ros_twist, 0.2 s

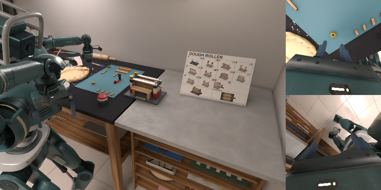R 199 -120 1133, 0 -1 -100, -84 -54 1, 110. L 161 575 1039, 0 0 -100, 19 -98 0, 42. Base. Camera 510 -673 1573, 2 85 -52, 100 -2 0

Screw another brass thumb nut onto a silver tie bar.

right_twist: {linear: {x: 0.000, y: 0.000, z: 0.000}, angular: {x: 0.00, y: 0.00, z: 0.00}}
right_gripper: {position: 0.110}
left_twist: {linear: {x: -0.009, y: 0.002, z: -0.184}, angular: {x: -0.01, y: 0.00, z: 0.02}}
left_gripper: {position: 0.042}
cmd_vel: {linear: {x: 0.000, y: 0.000}, angular: {z: 0.00}}
